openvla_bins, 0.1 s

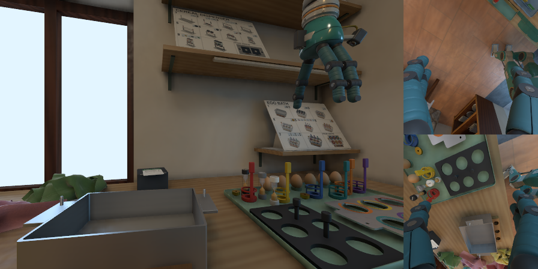R 235 -73 343, 2 100 8, -3 8 -100, 126, tips 0 -75 146, 12 74 147, -12 74 147. L -429 -13 -329, 0 100 0, 70 0 72, 126, tips 0 75 145, 12 -74 147, -12 -74 147. Base. Head -46 0. Camera 229, 0 -100 0

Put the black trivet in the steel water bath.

132 134 129 126 120 128 255 128 128 128 128 128 128 128 128 128 128 128 128 128 128 128 255 128 128 128 128 128 128 128 128 128 128 128 128 128 128
